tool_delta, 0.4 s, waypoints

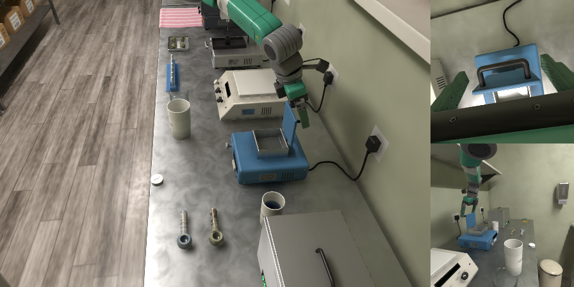R 239 552 717, 36 93 4, 11 0 -99, 110. Camera 771, 0 69 72, 100 0 0

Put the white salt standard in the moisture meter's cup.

R463502449500500500500
